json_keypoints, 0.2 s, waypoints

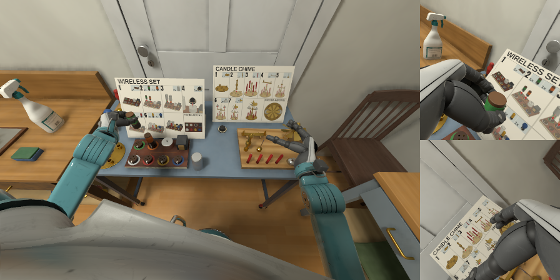R 491 -120 261, 61 79 -6, 79 -61 -6, 96, tips 15 -12 123, 21 106 124, 4 106 125. L 425 431 233, 85 -15 -51, -19 -98 -3, 23, tips 16 -28 124, 22 -66 125, 4 -66 125. Base. Camera 122 21 626, 58 17 -80, 28 -96 0
{"right": {"points": [418.4, -214.9, 267.7, 445.4, -84.4, 264.2, 537.1, -155.2, 257.7], "thumb": [15.0, -12.0, 123.1], "index": [21.2, 105.6, 124.3], "middle": [4.0, 106.3, 125.3]}, "left": {"points": [322.7, 448.4, 293.7, 420.6, 409.4, 232.4, 428.8, 452.1, 233.6], "thumb": [16.3, -27.6, 124.1], "index": [21.8, -66.0, 125.1], "middle": [3.8, -66.2, 125.1]}, "base": [0.0, 0.0, 0.000]}

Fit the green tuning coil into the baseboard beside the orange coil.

{"right": {"points": [418.5, -215.2, 267.6, 445.6, -84.8, 264.1, 537.3, -155.5, 257.6]}, "left": {"points": [321.6, 443.9, 301.2, 424.2, 426.0, 240.1, 425.7, 454.5, 240.9], "thumb": [18.5, -47.8, 118.0], "index": [20.9, -52.8, 121.2], "middle": [4.8, -59.1, 123.2]}, "base": [0.0, 0.3, 0.000]}
